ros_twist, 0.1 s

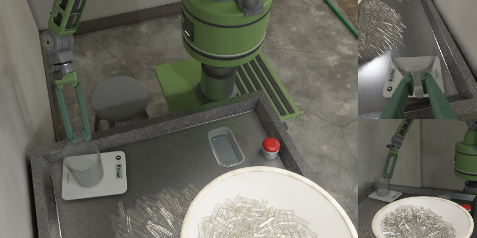R 690 347 141, 4 64 -77, 100 -7 0, 18. Camera 589 1149 1226, -18 -57 -80, -95 30 -1

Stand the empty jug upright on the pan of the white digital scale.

twist: {linear: {x: 0.000, y: 0.000, z: 0.000}, angular: {x: 0.00, y: 0.00, z: 0.00}}
gripper: {position: 0.040}
